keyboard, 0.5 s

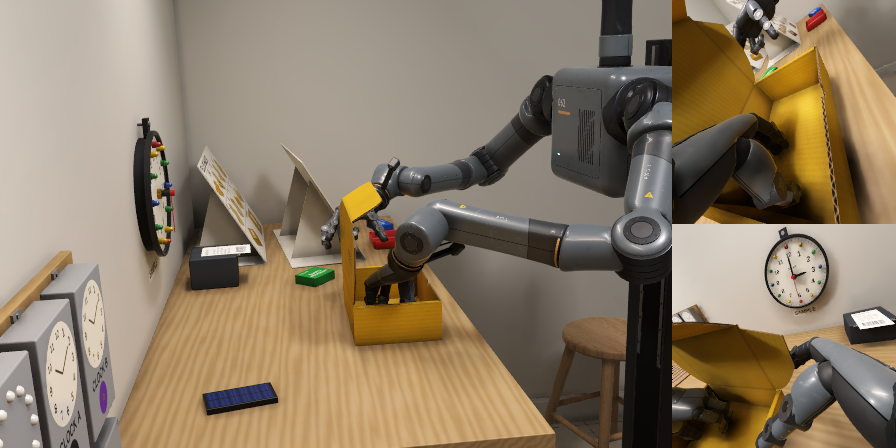R 22 402 1550, 6 56 -83, -100 -1 -8, 96, tips 16 -13 122, 29 106 124, 6 107 125, -13 40 67. L 84 512 1332, -1 100 -1, 56 0 -83, 53, tips 16 -13 123, 27 -82 124, 6 -83 124, -13 -41 65. Base. Camera 1331, -1 23 97, 100 5 0

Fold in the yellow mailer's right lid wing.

R> d28 f3 w5 L> z2
